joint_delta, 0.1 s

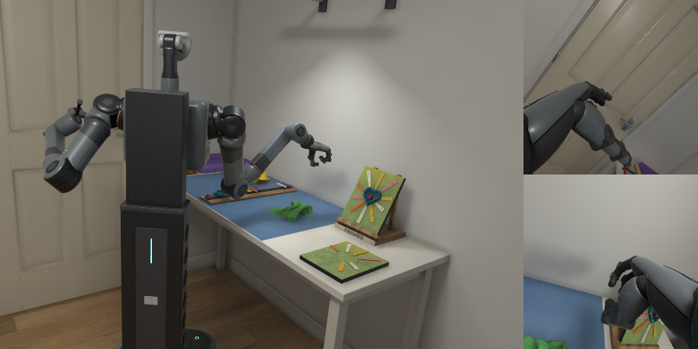R joints 17 0 45 120 -29 -80 20, 399 -608 235, 18 -23 -96, 30 -91 28, 12, tips 17 26 107, 26 66 109, 6 43 75, -13 40 67. L joints -51 15 46 141 -95 22 -133, 365 422 380, 91 -40 -12, -41 -91 -11, 96, tips 17 13 122, 29 -106 123, 6 -107 125, -18 -107 121. Torso joints 681. Camera -1472 -352 683, 96 0 -27, 3 -100 8

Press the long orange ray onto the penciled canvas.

R448537379471515490616499t500500500i499500500m500500499r500500500 L500502502500498501504500 T499
